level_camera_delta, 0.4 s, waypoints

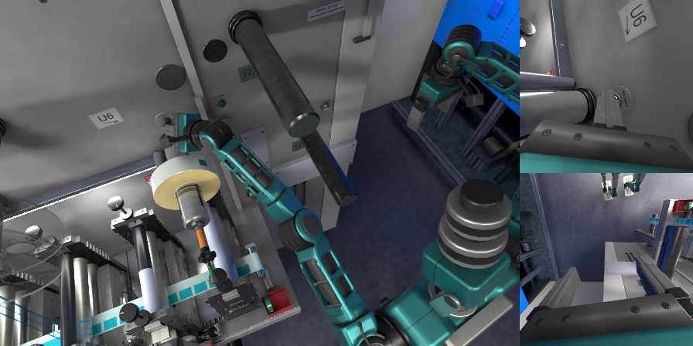R 361 673 578, 0 100 0, -85 0 -52, 94. L -327 662 583, -78 38 49, 10 -70 71, 0. Camera 2065, -9 84 54, 99 11 0

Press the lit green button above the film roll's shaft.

R500500500 L498500504500500500501
